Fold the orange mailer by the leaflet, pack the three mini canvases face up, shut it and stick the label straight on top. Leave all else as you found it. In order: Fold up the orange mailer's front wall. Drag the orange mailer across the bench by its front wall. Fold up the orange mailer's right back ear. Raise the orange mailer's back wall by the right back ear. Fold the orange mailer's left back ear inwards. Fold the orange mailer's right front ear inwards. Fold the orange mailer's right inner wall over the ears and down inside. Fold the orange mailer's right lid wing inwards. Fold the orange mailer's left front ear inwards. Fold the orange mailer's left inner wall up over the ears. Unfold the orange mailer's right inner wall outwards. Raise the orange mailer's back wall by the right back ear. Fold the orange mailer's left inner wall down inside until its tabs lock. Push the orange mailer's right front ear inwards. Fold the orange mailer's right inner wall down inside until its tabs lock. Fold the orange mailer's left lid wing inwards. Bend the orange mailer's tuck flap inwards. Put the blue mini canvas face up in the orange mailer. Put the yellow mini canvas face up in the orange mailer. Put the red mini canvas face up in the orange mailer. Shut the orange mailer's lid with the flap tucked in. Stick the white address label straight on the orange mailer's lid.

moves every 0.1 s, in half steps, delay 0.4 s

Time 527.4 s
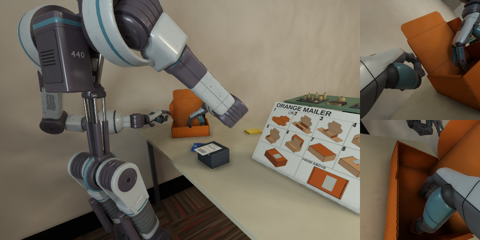C516 R521610559501600501414501551075t522510654i530606654m506606654e548547439 L465593564536574557461567437000t544404617i539364650m507450580e321556495

Rm499502501 L539502530i503498499
Ri500503501 L534508533e530504521
Rt497502499 L529510536e527500523
Ri500502500 L521510532i501498499
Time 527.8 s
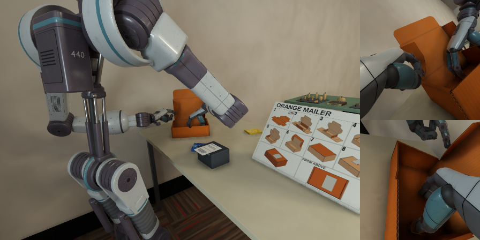C516 R521610559501600501414501551075t522511654i530606654m506606654e548547439 L474592565536574557461567437000t544404617i540365650m507450580e329560496

R502542499 Li500498499
Li499498499
hold
Rt497503501 Li498499500
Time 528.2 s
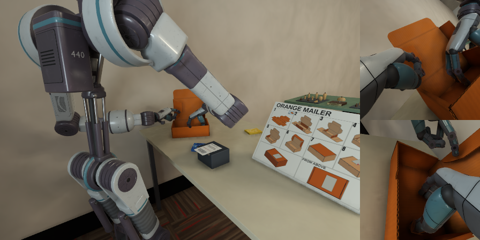C516 R521610559500600501414500551075t522511653i530606655m506606655e548547439 L480593571537574557460568438000t544404617i542364650m507450580e336562500

Ri501502500
Li497499500
hold
Rt497503500 Li497500500
hold
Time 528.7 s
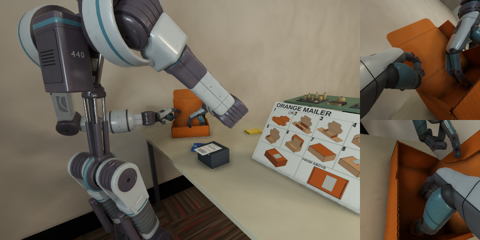C516 R521611559500600501414500551076t521510653i530606655m505606654e548547439 L480593572537574557460568438000t544404617i542363649m507450580e337562501

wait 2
Ri500501500
Rt497504500m500501501
hold
Ri500501501
Li499501500
Rt496504501
hold
L499506496
Rt498502500 L494506480
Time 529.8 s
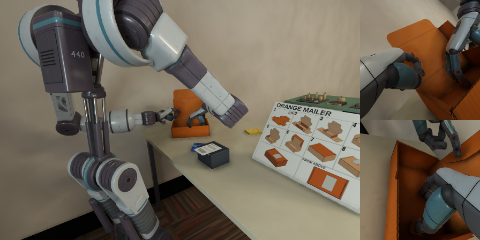C516 R521610559501600501414500552075t522510653i530606655m506606654e548547439 L480593572537574557460568438000t544404617i540363649m507450580e337562501

Rt499504500i500499500m500499500 L485506459
Rt500509499i500496499m500497499 L475504444e467500471
Rt500513499i500493499m500496499 L467500438i500501501e457494471
Rt500512500i500494500 L458494444e451486472
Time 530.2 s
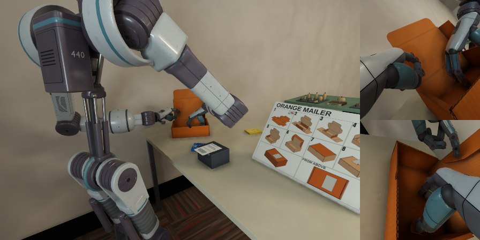C516 R521610559501600500414500552075t522510654i530605655m506605655e548547439 L480593571537574557460568438000t544404617i540364649m507450580e336562500

Rt500510500m500499501 L457478449495494503500i501500500e459488477
Rt499507500i499496501 L463456448486482507500e484498482
Rt499506500m500502500 L478440452476474511500
Rt499505500i499498500 L494434461473470513500
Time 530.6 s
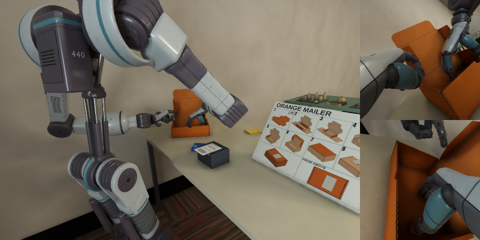C516 R521611560501600500414501551074t522510653i530605654m506603654e548547439 L473592559537574557460567438000t544404617i539364650m507450580e330562495

Rt499504500m500503500 L505438471473470513500
R502544496t499503500 L512448478473470513500e597548499
Ri500499500 L513464484479478511500
Rt499503500 L511484495488488508500
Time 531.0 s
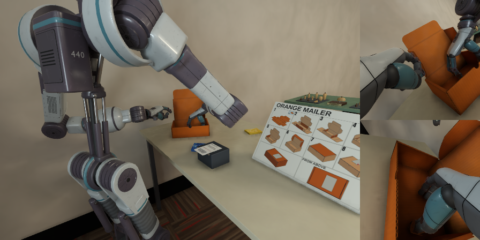C516 R521610560500600500414500551074t522510653i530605655m506603654e548547439 L466582548527581552466558426000t544404617i540364650m507450580e325561491

hold
hold
Rt499502501
Lt500502503m500500501
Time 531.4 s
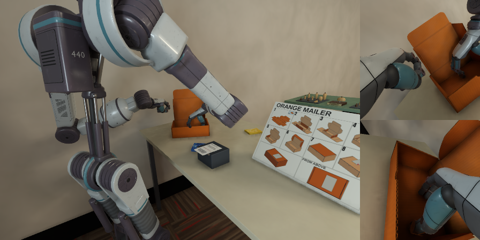C516 R521611560501600500414500551075t522509653i530605654m506603654e547547439 L466573542513590542477544413000t544404617i540364650m507450580e341569490

Lt498520520i497501502m500502514
Lt492551535i493504503m499487549
Lt486582534i491508504m499448569
Lt484580518i493505502m498422556
Lt484561501m499434525
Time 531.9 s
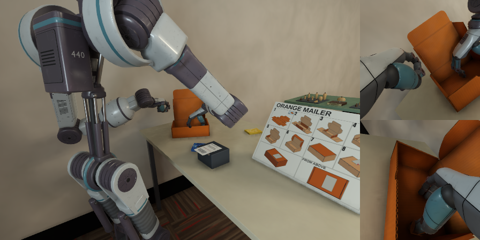C516 R521611560501600500414501551075t522509653i530605654m506603654e548547439 L466573542511590541477543413000t544404618i540364650m507450580e344570490

Lt489533495m500465503
Lt494517496m500487499
hold
hold
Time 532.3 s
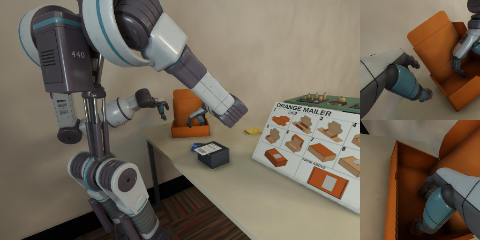C516 R521611560501600500414501551075t522509653i530605654m506603654e548547439 L466573542511590541477543413070t532479657i531370653m506407651e344570490

hold
hold
L509492511498498501500t500497501i500508501m500504500
L518478517498496501500t500493501i500512501m500507500
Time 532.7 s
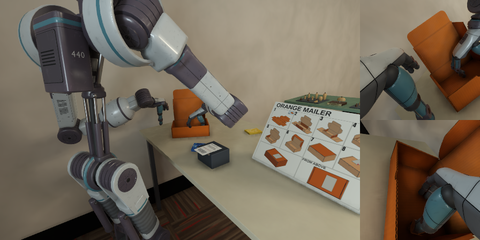C516 R521611560501600500414501551075t522509653i530605654m506603654e548547439 L466573542511590541477543413119t521514652i530370653m506370654e344570490

Ri500500501 L526466526498494501500t500490501i500513501m500510500
L530460531498494501500t500489500i500511500m500511500
L532456531500494500500t500490500i500510500m500511500
Rt499502500 L532454531500494500500t500490500i500511500m500511500e561500532
L532456531500494500500t500490500i500511500m500511500e562496533
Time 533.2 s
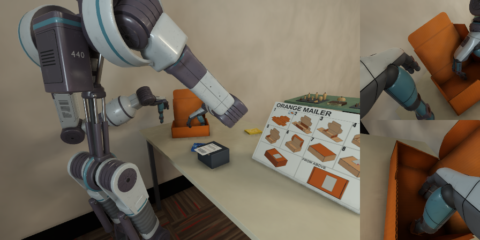C516 R521611560501600500414501551075t522509653i530605654m506603654e548547439 L468569544511590541479543412111t521509653i530380654m506375654e347571491

L534456533498494501500t500489500i500511500m500511500e564496532
L534456533498494501500t500488500i500511500m500511500e565494529
L534454533500494500500t500489500i500511500m500511500
L532456531501494502500t500489500i500510500m500511500
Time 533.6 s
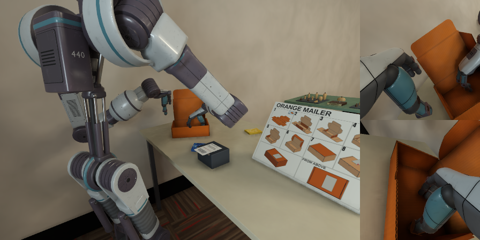C516 R521611560501600500414500551075t522509653i530605654m506604654e548547439 L474559549509591542483542411085t521496653i530394654m506389654e359572496

L532458531499494503500t500490500i500505500m500511500
L532458534498494501500t500491500i500503500m500505500
L530456538500494500500t500498500m500504500e555480533
L529458541500494500500t500497500e551478534
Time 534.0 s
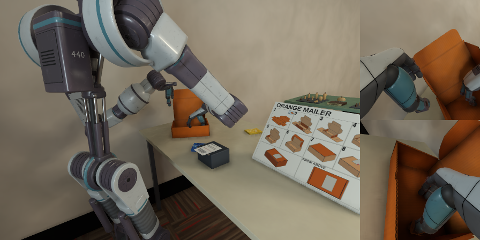C516 R521611560500600500414500551075t522509653i530605654m506604654e547547439 L480549555507591542487542410057t521482653i530407654m506403654e372571502

L527460545500494500500t500499500i500502500e548476533
L526462547500494500500t500493499i500505499m500503499
L525464548500494500500t500499500i500499500m500501500
L524470551500494500500i500498500
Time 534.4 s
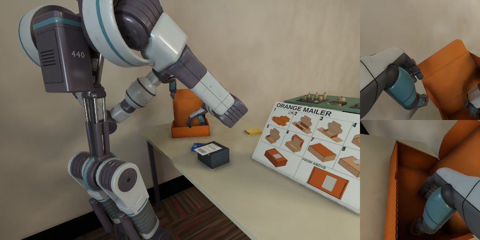C516 R521611560500600500414500551075t522509653i530605654m506604654e547547439 L486540561505591542490542410043t521474653i530412654m506411654e384568508

L523478554500496500500i500497501m500499501
L518498557500498500500
L511522557e494492513
L506540553e483498507
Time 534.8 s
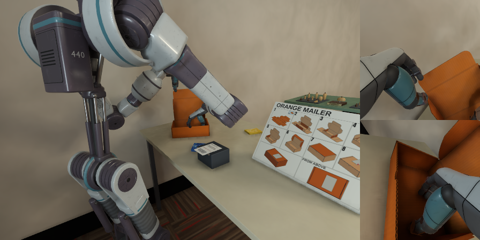C516 R521611560500600500414500551075t522509653i530605654m506604654e547547439 L490531570503591542495542409037t522470653i530414654m506413654e394563514

L505548547500500500500e478504500
L505550537
L506546527
L504536521
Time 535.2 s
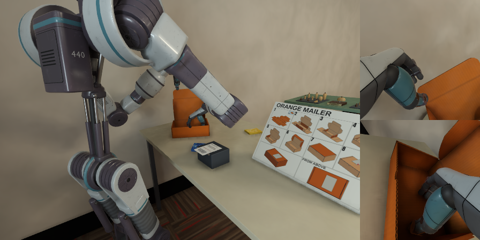C516 R521611560500600500414500551075t522509653i530605654m506604654e547547439 L493531580502591542496542409040t521472653i530412655m506412655e398559518

L504528517
L503518512
hold
hold
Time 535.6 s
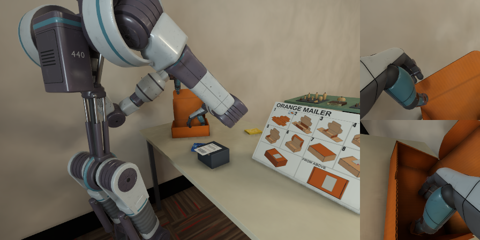C516 R521611560500600500414500551075t522509653i530605654m506604654e547547439 L493540586502591541496542409040t521472653i530412655m506412655e395561517

Lt500498500i500503500m500502500
Lt500495500i500506500m500506500
L503506505t500495500i500506500
Lt500495500i500506500m500506500
Lt500496500i500506500m500506500
Lt500496500i500506500m500506500
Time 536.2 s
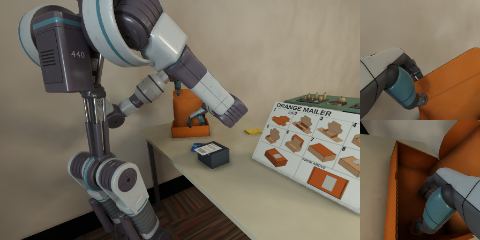C516 R521611560500600500414500551075t522509653i530605654m506604654e547547439 L493542588502591542496542409039t521472653i530412655m506412655e394561517

Lt500496500i500506500m500506500
Lt500496500i500506500m500506500
Lt500496500i500506500m500506500
Lt500496500i500507500m500506500
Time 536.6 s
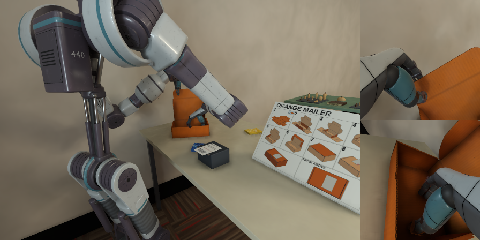C516 R521611560500600500414500551075t522509653i530605654m506604654e547547439 L493542587502591542496542409025t522466653i530420655m506420655e394561517

Lt500496500i500507499m500506499
Lt500495500i500506499m500506499
Lt500495500
Lt500499500i500501500m499500500
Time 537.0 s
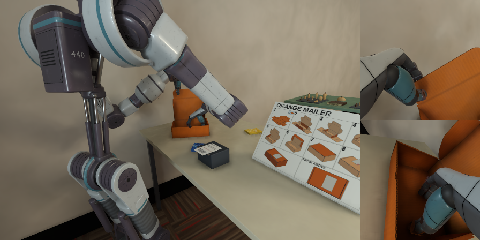C516 R521611560500600500414500551075t522509653i530605654m506604654e547547439 L493542587502591542496542409013t522461653i530427655m506427655e394561517

Lt501488496i500507497m500503498
Lt502477491i499515493m501507496
Lt503469486i499521490m501510494
Lt503471487i499519491
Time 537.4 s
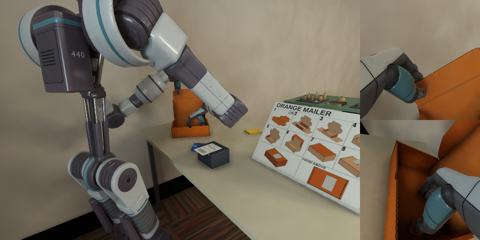C516 R521611560500600500414500551075t522509653i530605654m506604654e547547439 L493542587502591542496542409003t522457654i530434655m506434655e394561517

Lt504471487i500520491m501510495
Lt504471488
hold
hold
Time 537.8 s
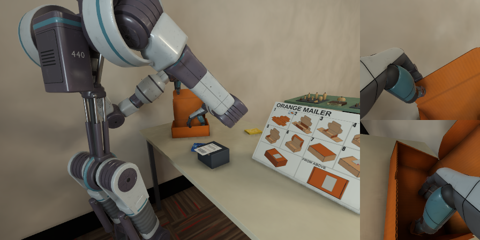C516 R521611560500600500414500551075t522509653i530605654m506604654e547547439 L493542587502591541496541409000t521454652i527436653m506435653e394561517

hold
L505504504503500501500
L505508497513500501500
L507512488523500499500
L506516484529500500500
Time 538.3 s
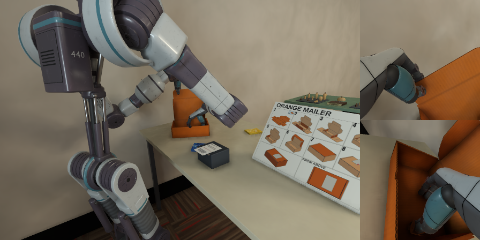C516 R521611560500600500414500551075t522509653i530605654m506604654e547547439 L493542588502591541496541409000t523454652i532436654m507435653e394561517

L507520481529500500500e465512487
L507524481529500500500
L506530484526502500500
L507536486527502501500
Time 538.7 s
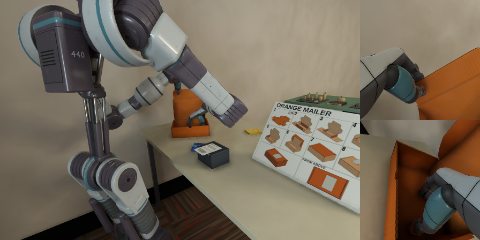C516 R521611560500600500414500551075t522509653i530605654m506604654e547547439 L493542586502586551497551414000t522454652i532436654m507435653e391562515

L507542488527500501500
L506548491527500501500
L507550496527500501500
L506546498526500500500
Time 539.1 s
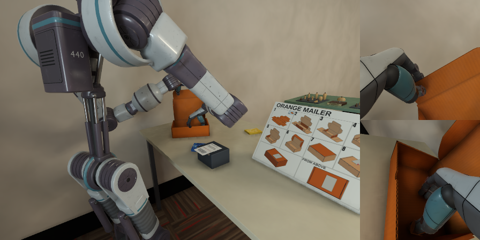C516 R521611560501600501414500551075t522509653i530605654m506604654e547547439 L493543582503574567498567426000t522453652i532436654m507435654e385565512

L506546498526500500500e480504494
L507546500526500500500
L506546506527500501500i497518492m500508497
L508548509525502502500
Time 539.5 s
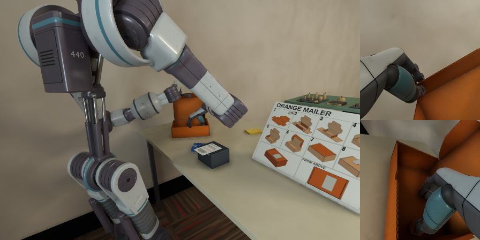C516 R521611560500600501414500552075t521509653i530605654m506604654e547547439 L493548579503559580498580441000t522453652i532436654m507435653e380567509

L508546509523502502500t503470487
L510536508513502501500
L509526506
hold
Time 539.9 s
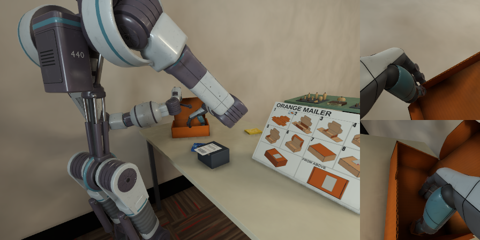C516 R521611560501600501414500551075t522509653i530605654m506604654e547547439 L493554579503542591499591458000t523454653i534437654m507436653e376568508

hold
L509508499485502503500t500484494i495509496m500504498
L510494493476502504500t499500500i500501500m500501500
L509486492469502504500t500501500i501500500m500499500
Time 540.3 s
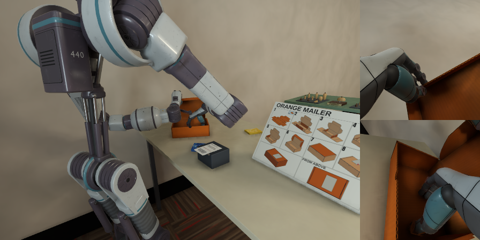C516 R520611560501600501414500551075t522509653i530605654m506604654e547547439 L493556579504532595500595468000t524455653i536437654m507436653e375568508

L509480492471500503500i502499500e509502499
L508476495471500503500t501499499m500498500
L506476498473500503500t501500500i500498500m500498500
L504474499473500503500t500504500i501493500m500493501
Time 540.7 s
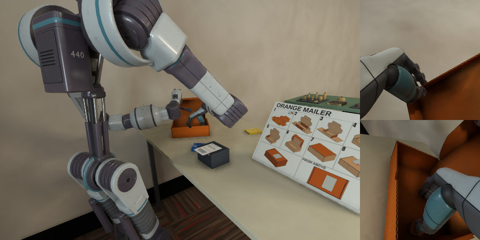C516 R520611560500600501414500551075t522509653i530605654m506604654e547547439 L493554578504540592499592460001t523457653i535436654m507436653e375568507

L503474498475500502500t499508500i498485500m500489501
L503474491484500501500t498510500i496483500m499487501
L501476480t499510500i495486500m499487500
L497474466498500501500t499510500i497490500m499488500e505502497
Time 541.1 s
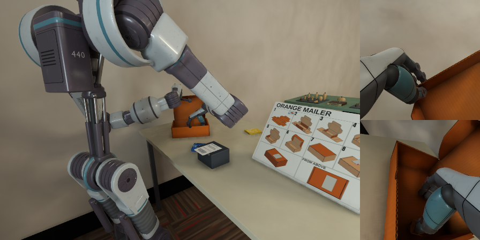C516 R521611560500600501414500551075t522509653i530605654m506605654e548547439 L493549576503556582498583444004t523458653i537434654m507433653e378568507

L492472455498502501500t499508500i497493500m500491500e501502494
L484482451488508503500t500505500m500494500e486506490
L475496452476514504500t500501500e474506486
L471506459470518505500e466504489
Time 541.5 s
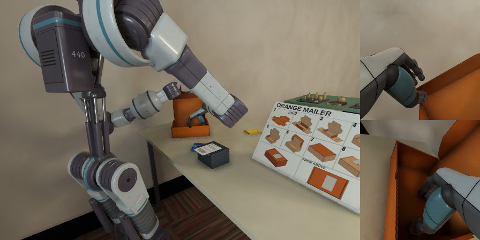C516 R521611560500600501414500551075t522509653i530605654m506605654e548547439 L493543572503564577497577436031t522468653i532416654m506418654e381569507

L472510468470518505500e467502493
L481510479470518505500e474498500
L490508488472518504500
L495506496481512503500
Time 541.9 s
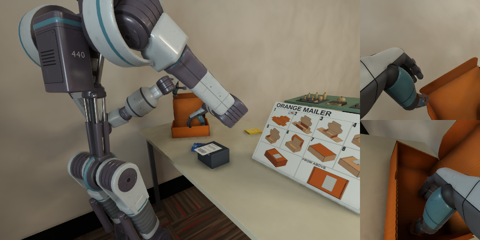C516 R521611560500600501414500551075t522509653i530605654m506605654e547547439 L489539560508571570492570429044t521474653i530411654m506410654e379570505

hold
hold
hold
R502524496
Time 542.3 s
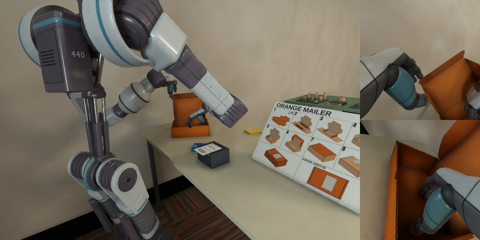C516 R521611560500600501414500551075t522509653i530605654m506605654e547547439 L485540554513584553480555419043t521474653i530411654m506410654e373569505

R501500494
R500468493
R497434492m500501500
R497414488
R499422479t500499500
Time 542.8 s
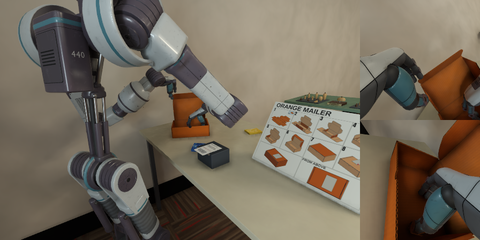C516 R521611560500600500414500551075t522509653i530605654m506605654e548547439 L484541554513585552479553418043t521474653i530411654m506410654e373569505

R504432469
R513440458498502501500
R523460440499514503500
R531476427498528504500t500498500i500502500m500502500
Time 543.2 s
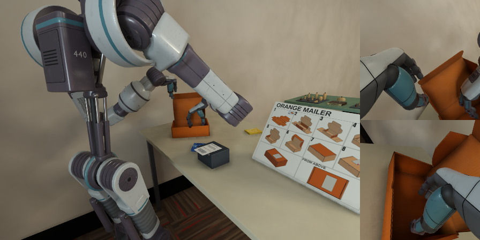C516 R521598558501600501414500551074t521511653i530605655m506605654e552545437 L485540555513584552479554418043t521474653i530411654m506410654e373569505

R543488427498544504500t500495500i500506500m500505500
R555492438498554501500t500491500i500509500m500508501 L501506494498500501500t500502500i500498500m500498500
R569498455499558503500t500489500i500510500m500510501 L508516476491500504500t500506500i500494500m500495500
R577502468499560503500t500489500i500511500m500511500 L517526453484500505500t500509500i500491500m500492500
